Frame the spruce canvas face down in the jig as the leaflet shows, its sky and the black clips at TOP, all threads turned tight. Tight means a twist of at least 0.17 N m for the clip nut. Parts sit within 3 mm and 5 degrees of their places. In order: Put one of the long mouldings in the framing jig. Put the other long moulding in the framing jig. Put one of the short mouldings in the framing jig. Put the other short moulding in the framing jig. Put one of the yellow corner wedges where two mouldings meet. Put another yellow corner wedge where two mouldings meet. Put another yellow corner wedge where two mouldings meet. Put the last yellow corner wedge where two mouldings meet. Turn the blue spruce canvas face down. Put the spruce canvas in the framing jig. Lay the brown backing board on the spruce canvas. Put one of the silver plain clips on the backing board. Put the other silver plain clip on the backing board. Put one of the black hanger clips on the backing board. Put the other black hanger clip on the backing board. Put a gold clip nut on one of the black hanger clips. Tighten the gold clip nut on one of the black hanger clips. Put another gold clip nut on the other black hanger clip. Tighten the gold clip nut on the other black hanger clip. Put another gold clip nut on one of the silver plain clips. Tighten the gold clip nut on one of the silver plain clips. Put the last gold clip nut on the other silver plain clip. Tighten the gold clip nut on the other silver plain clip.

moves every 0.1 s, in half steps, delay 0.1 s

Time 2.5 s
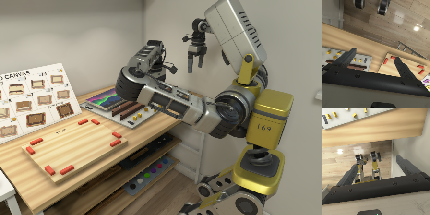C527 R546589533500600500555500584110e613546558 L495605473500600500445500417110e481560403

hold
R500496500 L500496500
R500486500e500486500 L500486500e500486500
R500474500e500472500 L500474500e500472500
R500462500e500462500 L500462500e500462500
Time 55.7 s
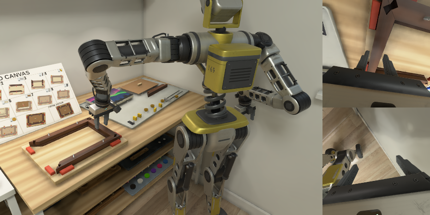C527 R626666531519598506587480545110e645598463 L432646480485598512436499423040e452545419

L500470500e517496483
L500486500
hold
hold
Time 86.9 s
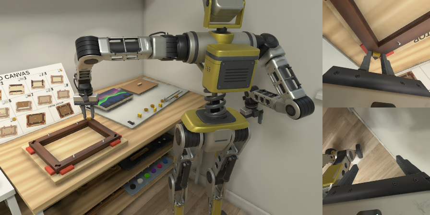C527 R633666522520598503592480533110e643598453 L412645497500600500400500491028e439548446

L558462528494518504500e507500485
L585474540490524505500
L606490549488530505505
L614500552486534505500
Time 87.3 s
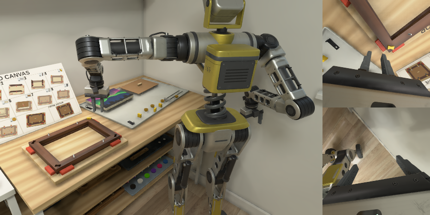C527 R633666522520598503592480533110e643599453 L426639504497600495400497506029e440547444

L616500552486534503500
L614500552486534503500
L614500552486534501500
L614500552486532501500
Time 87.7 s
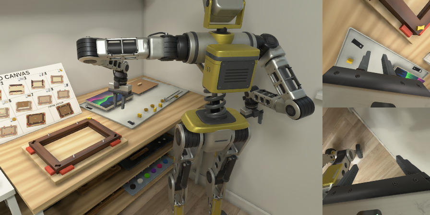C527 R633666522520598503592480533110e643599453 L454639516491598485406496534033e433553465

L608502550486530501500e495534629
L591510542488526501500
L568518531490520501500
L543526517494512498500
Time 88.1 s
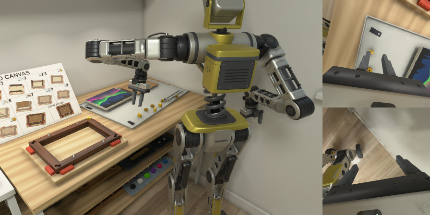C527 R633666522520598503592480533110e643599453 L472640525486597479414498551033e433558485

L519524509498506498500
L504514502
hold
hold
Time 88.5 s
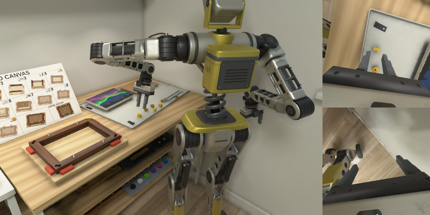C527 R633666522520598503592480533110e643599453 L476644526486597478416500554033e435562494

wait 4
L498508496500498500500
L496518494500496500500
L493528490500494500500
L493534490500494500500
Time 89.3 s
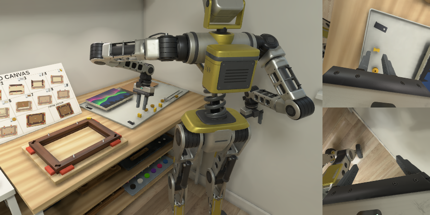C527 R633666522520598503592480533110e643599453 L475646525486597478415500553033e435562493

L493532490
L496526494
L498518494
L498512498
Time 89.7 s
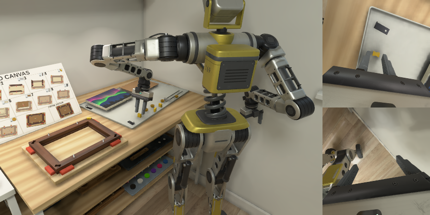C527 R633666522520598503592480533110e643599453 L474652524487597477414500551033e435565493

hold
hold
hold
L502500498500500500467
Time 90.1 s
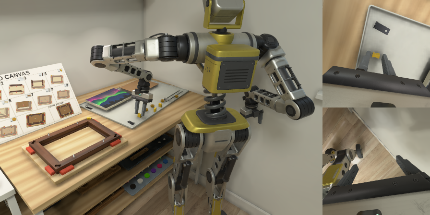C527 R633666522520598503592480533110e643599453 L474654523487597477414500551033e436565493

hold
L500500500
hold
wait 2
L500486500
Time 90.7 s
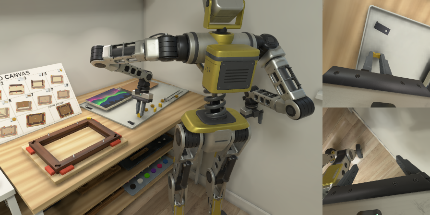C527 R633666522520598503592480533110e643599453 L474654523487597477414500551019e436565493

L500468500
L498446498
L492430495500502500500
L472430478500508500500
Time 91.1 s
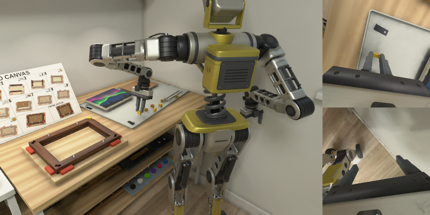C527 R633666522520598503592480533110e643599453 L474647523487597478414500551019e435563490

L449442460500514498500
L426464441500520498500
L409486428502524498500
L400498423502526500500
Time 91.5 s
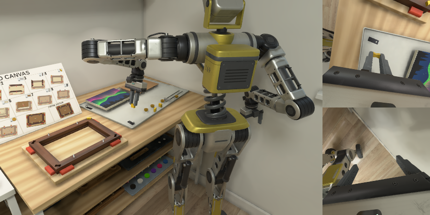C527 R633666522520598503592480533110e643599453 L461635514486597480420501561019e433553465

L400498421500528500500
L400498421500528500500e542468387
L398498423502528500500
L398498423502528500500
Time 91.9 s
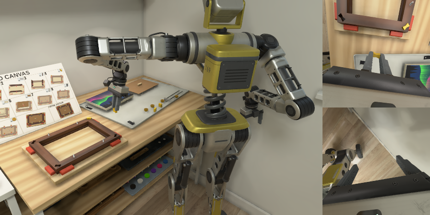C527 R633666522520598503592480533110e643599453 L443635499483597483432501573019e439547446

L398498421500528500500
L400498421500528502500e539474451
L400498421500530502500e535484457
L400498423500530502500e528490468
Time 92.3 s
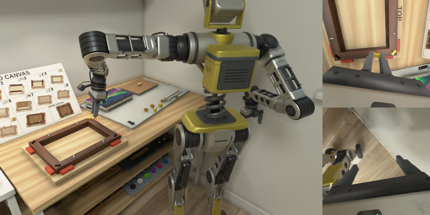C527 R633666522520598503592480533110e643599453 L421634482481597488448500585019e448540431

L400498423500528502500e517494483
L400498423498528502500e509502489
L400498421498528502500
L400498423498528502500
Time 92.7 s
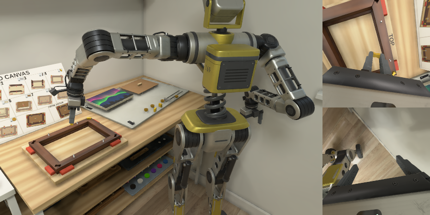C527 R633666522520598503592480533110e643599453 L400634465478597492467500594019e453539427

L405498427498528502500
L417500438498524504500
L434506451500518504500
L460512469500512502500
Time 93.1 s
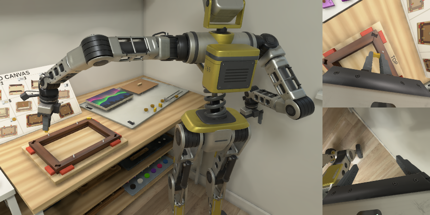C527 R633666522520598503592480533110e643599453 L380634450475597496485500599019e451544428

L479516485
L492510495498504500500
hold
hold
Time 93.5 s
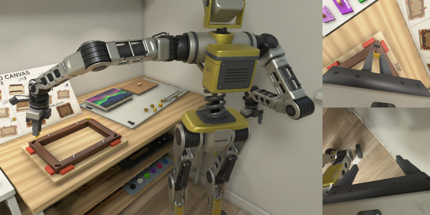C527 R633666522520598503592480533110e643599453 L374636445474597498491500600019e449548430

hold
hold
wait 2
L488506499
L476512498
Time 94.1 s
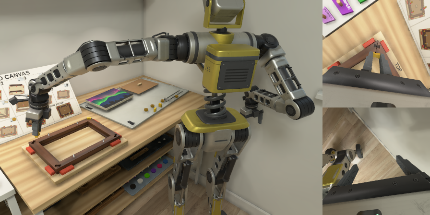C527 R633666522520598503592480533110e643599453 L374636445474597497491500600019e449548430

L472522500500498502500
L476528498500498502500
L486526499
L494522498
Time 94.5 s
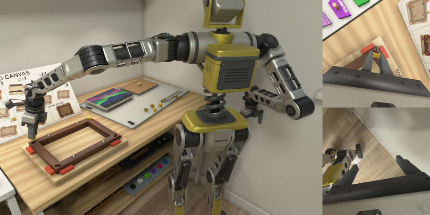C527 R633666522520598503592480533110e643599453 L368641445474597497490500600019e445553435

L498516500
L500512500
hold
hold
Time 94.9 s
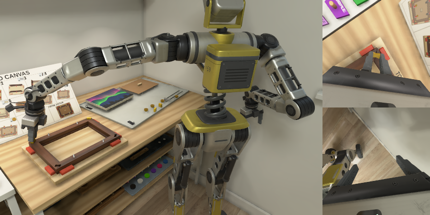C527 R633666522520598503592480533110e643598453 L368644445473596497490500600019e444555437

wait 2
L502502500
L500502500
hold
L498506500
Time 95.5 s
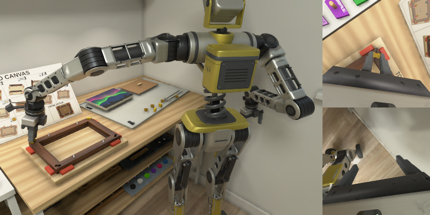C527 R633666522520598503592480533110e643599453 L368644445474596497490500600019e444555437

L498508500
hold
hold
L500504500
L500502500
